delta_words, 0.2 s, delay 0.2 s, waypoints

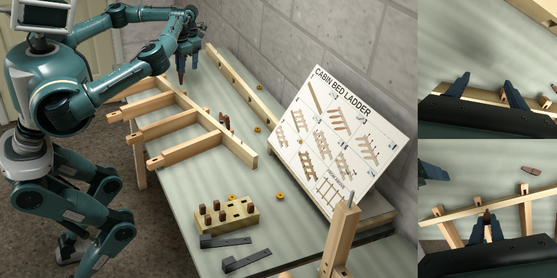R -109 801 1507, 0 100 0, 54 0 -84, 14. L -83 850 1662, -3 100 -2, 56 0 -83, 75. Base. Camera 964, 0 60 80, 100 0 0

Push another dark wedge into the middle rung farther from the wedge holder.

R left 8 down 30 away 30 ccw 1 tipright 1 close 14 L right 1 down 1 tipaway 0 B500500500
